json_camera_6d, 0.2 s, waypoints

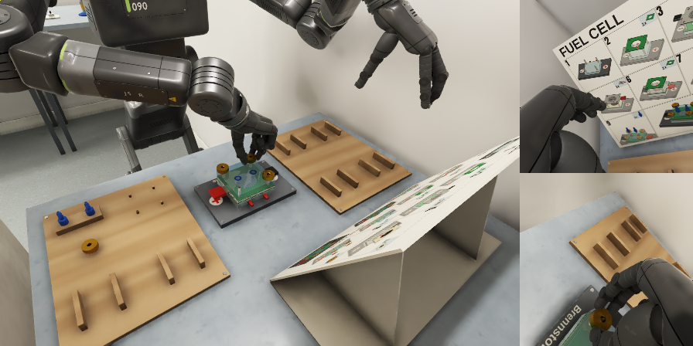R -22 -38 650, -3 77 64, 67 -46 58, 17, tips 15 31 124, 24 63 125, 6 63 126, -10 40 63, -21 40 57. L 235 -145 515, -3 77 64, -80 -40 44, 96, tips 15 12 123, 21 -106 124, 4 -106 125, -13 -107 122, -28 -105 102. Base. Camera 446, 3 -77 -64
{"right": {"position": [-0.022, -0.038, 0.650], "rotation": [-0.743, -0.445, 0.500, 0.669, -0.462, 0.582], "gripper": 0.017, "thumb": [0.015, 0.031, 0.124], "index": [0.024, 0.063, 0.125], "middle": [0.006, 0.063, 0.126], "ring": [-0.010, 0.040, 0.063], "little": [-0.021, 0.040, 0.057]}, "left": {"position": [0.235, -0.145, 0.515], "rotation": [-0.593, 0.499, -0.632, -0.804, -0.401, 0.439], "gripper": 0.096, "thumb": [0.015, 0.012, 0.123], "index": [0.021, -0.106, 0.124], "middle": [0.004, -0.106, 0.125], "ring": [-0.013, -0.107, 0.122], "little": [-0.028, -0.105, 0.102]}, "base": [0.000, 0.000, 0.000]}

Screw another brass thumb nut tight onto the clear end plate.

{"right": {"position": [-0.022, -0.040, 0.650], "rotation": [-0.455, -0.579, 0.676, 0.890, -0.279, 0.361], "gripper": 0.002, "thumb": [0.017, 0.048, 0.119], "index": [0.022, 0.054, 0.122], "middle": [0.005, 0.053, 0.122], "ring": [-0.010, 0.040, 0.061], "little": [-0.021, 0.040, 0.055]}, "left": {"position": [0.235, -0.146, 0.515], "rotation": [-0.593, 0.499, -0.632, -0.804, -0.400, 0.439], "gripper": 0.096, "thumb": [0.015, 0.012, 0.123], "index": [0.021, -0.106, 0.124], "middle": [0.004, -0.106, 0.125], "ring": [-0.013, -0.106, 0.122], "little": [-0.028, -0.105, 0.102]}, "base": [0.000, 0.000, 0.000]}
